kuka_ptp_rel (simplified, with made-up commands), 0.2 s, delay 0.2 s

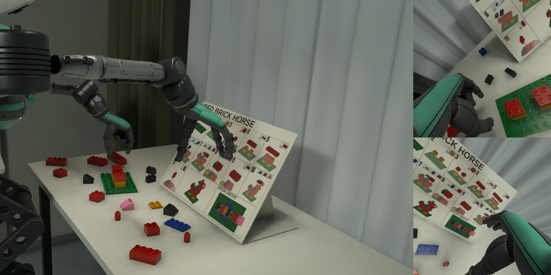R joints 24 101 -17 122 -103 52 -143, 474 -364 219, 0 0 -100, 100 0 0, 96, tips 15 -12 123, 21 106 124, 4 106 125, -13 107 122, -28 104 102. L joints 53 53 -66 131 27 -81 69, 436 118 84, 0 -1 -100, -100 5 0, 27, tips 15 -17 124, 15 -76 125, 7 -43 74, -10 -41 65, -22 -40 58. Torso joints 219. Camera -11 -1219 537, 48 83 -27, 87 -49 6

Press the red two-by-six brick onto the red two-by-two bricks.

R: PTP_REL {A1 -0.04, A2 -0.07, A3 0.03, A4 -0.08, A5 0.01, A6 0.02, A7 -0.07}
L: PTP_REL {A1 -1.98, A2 5.29, A3 2.00, A4 -3.09, A5 1.75, A6 5.35, A7 -0.34}
L: GRIP(27.0)
